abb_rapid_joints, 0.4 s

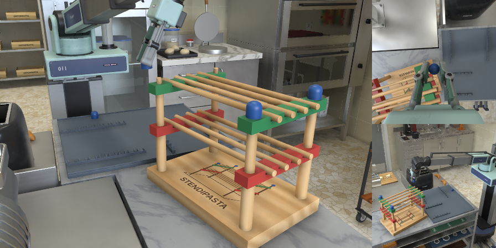R joints -11 102 228 228 -26 -106 96, 928 66 300, 0 -43 -90, -100 3 -1, 25. Torso joints 701. Base. Camera 1680 -160 437, -86 37 -36, 40 92 0
MoveAbsJ [-10.6,102.2,227.6,227.6,-26.2,-105.9,96.1], vmax, fine, tool0;
g_MoveTo 24.6;
Set_torso [701.3];
Set_base [0.0,0.0,0.0];

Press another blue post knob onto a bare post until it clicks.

MoveAbsJ [-11.6,101.3,244.5,244.5,-28.1,-103.0,91.0], vmax, fine, tool0;
g_MoveTo 0.4;
Set_base [0.0,-0.2,0.0];
